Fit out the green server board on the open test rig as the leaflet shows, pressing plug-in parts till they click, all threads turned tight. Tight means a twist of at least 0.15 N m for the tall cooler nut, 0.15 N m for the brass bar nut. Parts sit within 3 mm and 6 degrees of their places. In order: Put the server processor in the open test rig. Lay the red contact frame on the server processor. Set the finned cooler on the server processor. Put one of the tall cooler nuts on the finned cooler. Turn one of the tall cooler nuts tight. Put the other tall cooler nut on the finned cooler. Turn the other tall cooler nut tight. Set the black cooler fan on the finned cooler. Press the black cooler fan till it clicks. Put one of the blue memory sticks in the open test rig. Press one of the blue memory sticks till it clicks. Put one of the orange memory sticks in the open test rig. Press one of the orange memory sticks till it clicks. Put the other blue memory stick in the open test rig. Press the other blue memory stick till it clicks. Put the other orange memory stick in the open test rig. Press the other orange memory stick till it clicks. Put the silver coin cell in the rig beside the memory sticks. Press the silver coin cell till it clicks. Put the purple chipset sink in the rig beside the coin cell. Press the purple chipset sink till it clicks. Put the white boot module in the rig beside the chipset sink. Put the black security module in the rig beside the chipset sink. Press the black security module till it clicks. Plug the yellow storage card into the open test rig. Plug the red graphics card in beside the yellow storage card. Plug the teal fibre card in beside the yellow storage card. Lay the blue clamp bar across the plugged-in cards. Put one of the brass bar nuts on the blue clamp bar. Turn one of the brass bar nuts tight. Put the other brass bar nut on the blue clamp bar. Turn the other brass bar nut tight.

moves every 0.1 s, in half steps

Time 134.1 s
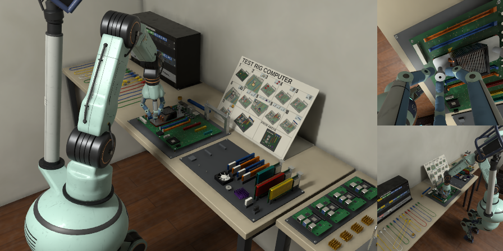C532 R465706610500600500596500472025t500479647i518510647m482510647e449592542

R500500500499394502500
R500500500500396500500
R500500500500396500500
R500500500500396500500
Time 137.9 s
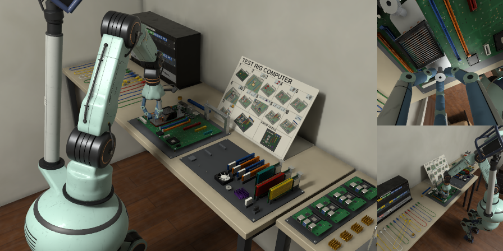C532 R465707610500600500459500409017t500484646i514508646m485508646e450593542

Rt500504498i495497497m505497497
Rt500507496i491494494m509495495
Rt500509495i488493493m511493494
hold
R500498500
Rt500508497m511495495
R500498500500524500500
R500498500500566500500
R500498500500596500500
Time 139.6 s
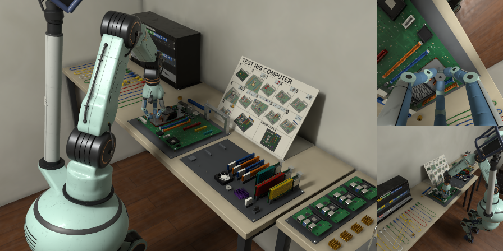C532 R465707610500600500422500563017t500484646i515508647m486509646e449593542

R500498500500608500500
R500498500500606500500
R500498500500606500500
R500498500500606500500
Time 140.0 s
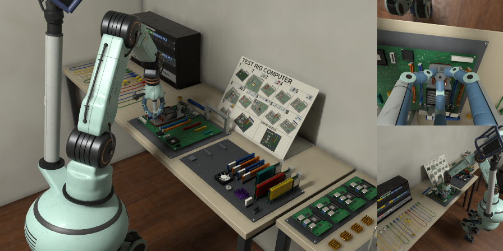C532 R465707610500600500490500600017t500484646i514508647m486508646e450593542

R500498500500608500500
R500498500500584500500
R500498500500540500500
hold
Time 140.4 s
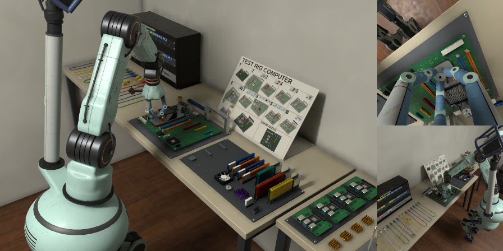C532 R465707610500600500547500588017t500484646i514508647m486508646e450593542

hold
R500498500500500500500
hold
Rt500515492i480491488m516488489
Rt500523487i471485479m526483480
Rt500525485i469484476m529481477
hold
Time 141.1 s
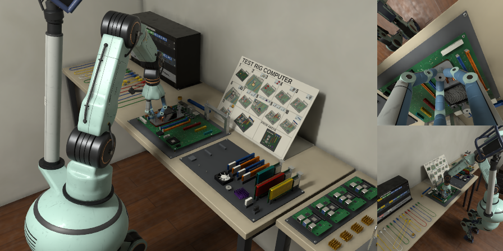C532 R465707610500600500547500588015t500485646i513508646m486508646e450593542

R500496500500506500500
R500496500500516500500
R500496500500522500500
R500496500500522500500
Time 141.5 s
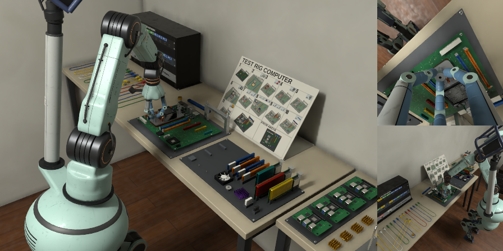C532 R465707610500600499555501583015t500485646i513508646m486507646e450593542

R500496500500522500500
R500496500501524498500
R500496500501524498500
R500496500500522500500
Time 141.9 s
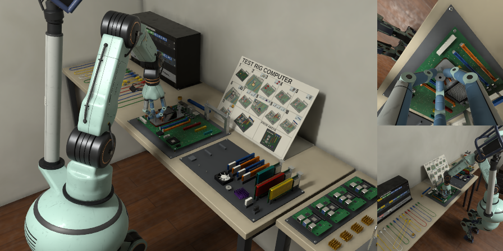C532 R465707610500600500569500573015t500485646i513508646m486507646e449593542

R500498500500522500500
R500496500500524500500
R500496500500522500500
R500498500500522500500
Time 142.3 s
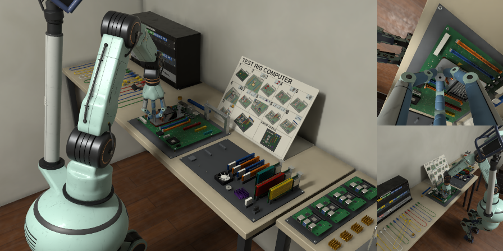C532 R465707610500600499580500560015t500485646i513508646m486507646e450593542

R500496500500522500500
R500496500500524500500
R500496500500524500500
R500496500500522500500
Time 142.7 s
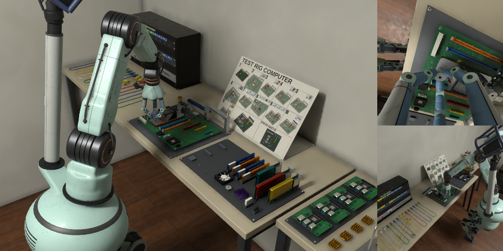C532 R465707610500600499589501545015t500485646i513508646m487508646e450593543

R500496500500522500500
R500496500501524498500
R500496500501524498500
R500496500502522501500
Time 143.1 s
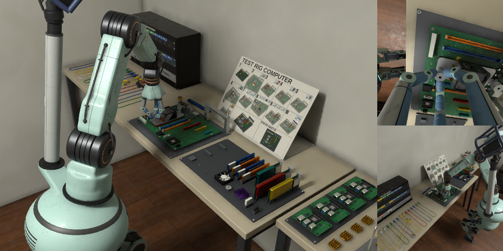C532 R465707610500600500595500530015t500485646i514507646m487508646e449593542

R500496500502522501500
R500496500500524500500
R500496500500524500500
R500496500500524500500
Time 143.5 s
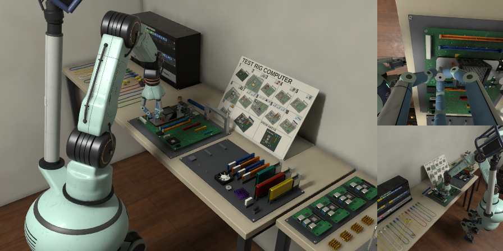C532 R465707610500600500599500513015t500485646i514507646m487508646e450592542

R500496500500522500500
R500496500500522500500
R500496500500524500500
R500496500500524500500t500525485i468487477m526480478
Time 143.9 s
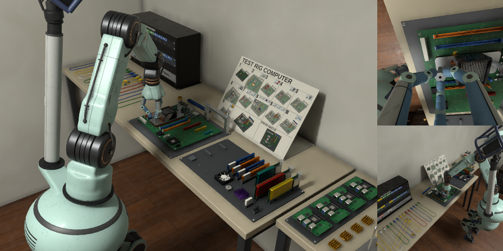C532 R465707610500600500600500498015t500485646i514506646m488509645e450592542

R500496500500522500500
R500496500500522500500
R500496500500524500500
R500496500500524500500
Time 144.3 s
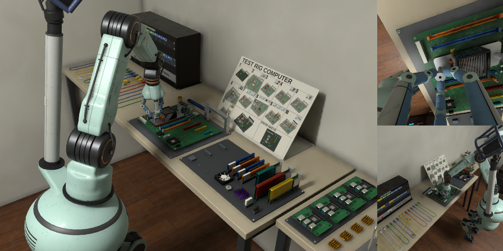C532 R465707610499600500598501479015t500485646i514506646m488509645e450593542

R500496500500524500500
R500496500500524500500
R500496500501520498500i467488477m525478478
R500496500501514498500
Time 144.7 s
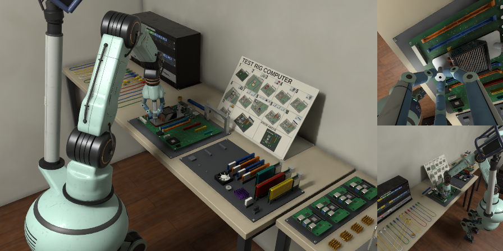C532 R465707610500600500593500464015t500485646i514506646m488509645e449592542

R500496500500510500500
R500496500500508500500
R500496500500508500500
R500496500500508500500
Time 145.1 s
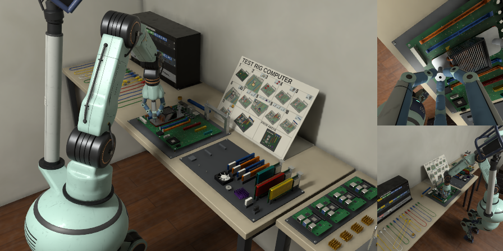C532 R465707610500600500591500458015t500485646i514507646m488509645e449592542

R500496500500508500500
R500496500500508500500
R500496500500510500500t501525484i466489476m525477478
R500496500500510500500
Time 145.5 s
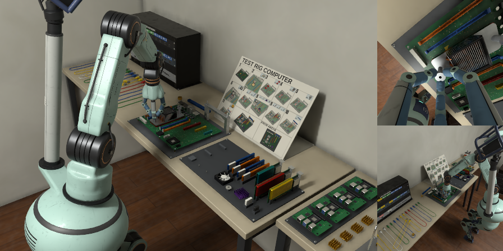C532 R465707610500600500588500453015t500485646i514507646m488509646e449592542

R500496500500508500500
R500496500500508500500
R500496500500510500500
R500496500500510500500
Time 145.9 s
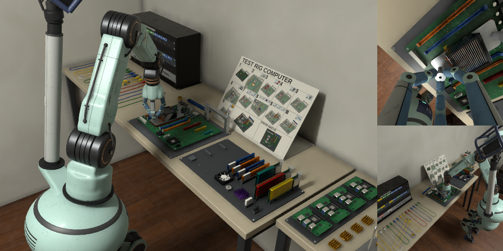C532 R465707610500600500585500448015t500485646i514507646m487508646e449592542

R500496500500508500500
R500496500500508500500
R500496500500510500500
R500496500500510500500
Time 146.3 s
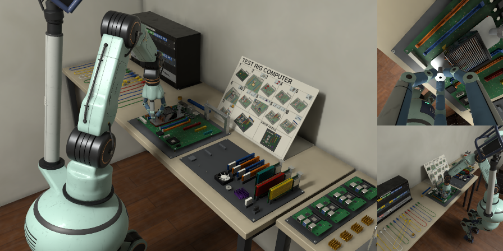C532 R465707610500600500582500443015t500485646i514507646m487509646e449593542

R500496500500508500500
R500496500500508500500
R500496500500510500500t501524485i466489476m525476477
R500496500500510500500
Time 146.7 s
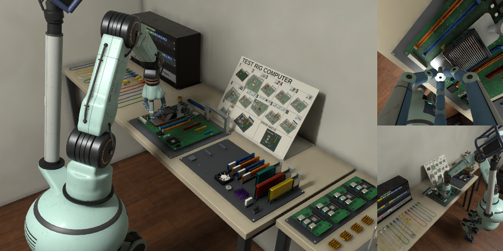C532 R465707610500600500579500439015t500485646i514507646m487508646e450593542

R500496500500508500500
R500496500500508500500
R500496500500510500500
R500496500500510500500
